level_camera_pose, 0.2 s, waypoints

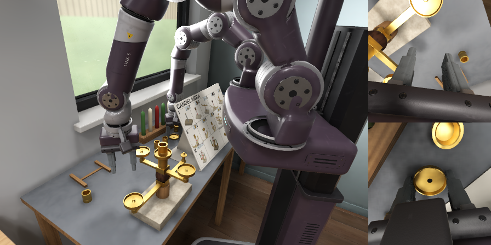R -26 568 987, 0 100 0, 97 0 25, 53. L -154 392 495, 0 100 9, -97 2 -24, 44. Base. Camera 582, 2 44 90, 100 -5 0
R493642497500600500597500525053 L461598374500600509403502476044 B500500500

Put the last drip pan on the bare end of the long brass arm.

R493636496500600500597500525043 L450606378500600509419505441044
